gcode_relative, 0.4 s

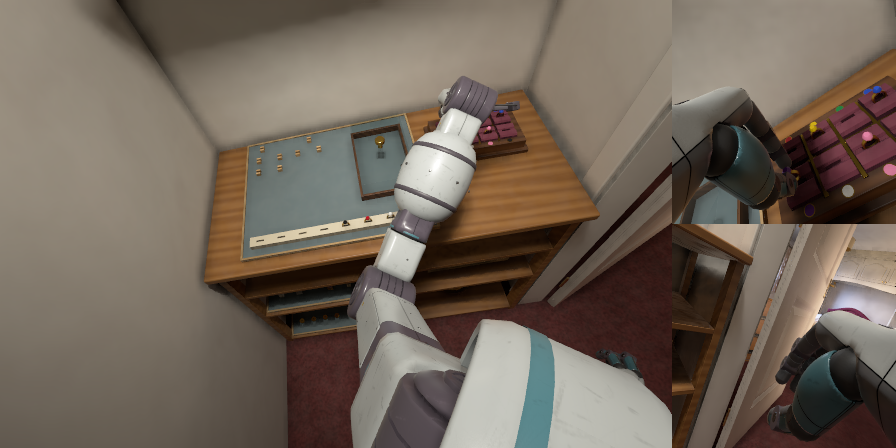R 428 -70 624, 56 13 -82, 83 -17 53, 30, tips 21 33 154, 30 83 155, 6 83 154. L 785 460 890, 9 8 -99, -81 -58 -12, 0, tips 21 -44 153, 24 -72 155, 9 -56 79. Base. Camera 61 249 1604, 38 40 -83, 51 -84 -18

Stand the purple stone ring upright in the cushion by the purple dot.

T2 G91 G1 X-1.4 Y-0.2 Z-4.1 A0.9 B-1.2 C0.8 S0.0
